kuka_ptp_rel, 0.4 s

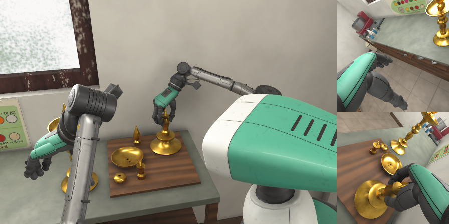R joints 133 81 -106 78 123 -81 -58, 525 -465 922, 0 0 -100, 58 82 0, 29, tips 16 25 124, 23 68 125, 7 69 125, -10 40 61, -21 40 55. L joints 119 35 -51 99 72 -116 53, 520 133 1138, 0 0 -100, -100 0 0, 96, tips 15 12 123, 21 -106 124, 4 -106 125, -13 -107 122, -28 -104 102. Torso joints 130. Base. Camera 143 514 1568, 31 -81 -50, -94 -35 -1

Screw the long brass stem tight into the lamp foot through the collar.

R: PTP_REL {A1 1.88, A2 10.33, A3 3.14, A4 22.34, A5 -30.65, A6 11.64, A7 56.99}
R: GRIP(13.9)
R: SET_thumb({thumb_x 0.1, thumb_y 1.6, thumb_z -0.8})
R: SET_ring({ring_x 0.1, ring_y 0.9, ring_z -3.6})
R: SET_little({little_x -0.8, little_y 0.5, little_z -2.9})
L: PTP_REL {A1 1.45, A2 0.16, A3 -0.93, A4 -0.54, A5 0.85, A6 0.36, A7 0.05}
SET_torso({t1 -3.0})
